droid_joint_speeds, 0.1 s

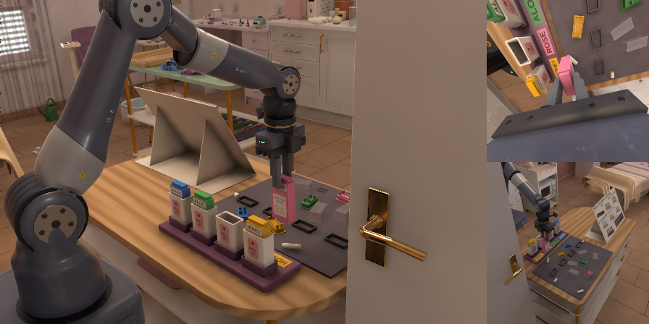R joints 15 38 78 0 64 -99, 537 -124 188, 1 0 -100, 100 -9 1, 23. Torso joints 543. Base. Camera -258 -742 647, 68 63 -38, 66 -75 -5

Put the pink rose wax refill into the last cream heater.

[-0.19, -0.53, 0.57, 0.00, -0.04, 0.19, 1.00, 0.000, 0.000, 0.000, 0.00]
